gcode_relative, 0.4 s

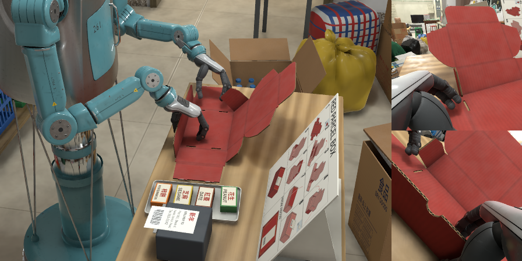R 401 -74 17, 2 0 -100, 99 15 2, 42, tips 15 18 124, 21 76 126, 4 75 125. L 433 123 40, 3 -64 -77, -100 -5 0, 52, tips 15 -13 124, 21 -81 125, 4 -80 125. Base. Camera 711 -1530 1020, -16 82 -55, 98 19 0

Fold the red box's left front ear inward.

T1 G91 G1 X0.0 Y0.0 Z0.0 A0.0 B0.0 C0.0 S27.1
T2 G91 G1 X-42.2 Y40.1 Z0.4 A0.0 B0.0 C0.0 S52.5
